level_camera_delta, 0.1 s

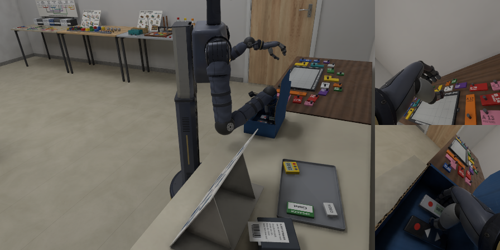R 422 784 1461, 0 100 0, 48 1 88, 47, tips 15 16 125, 21 77 126, 4 79 125, -12 77 121, -27 80 110. L 571 534 1837, 61 79 -6, -78 62 7, 30, tips 15 -24 124, 21 -69 125, 4 -69 125, -12 -70 122, -27 -72 109. Base. Camera 1543, -3 48 88, 100 6 0

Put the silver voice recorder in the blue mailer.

R500486501500500500499t500501500i500500500m500499500r500499500l500500500 L500500500500500500499t500500500i500500500m500500500r500500500l500500500 B500500500
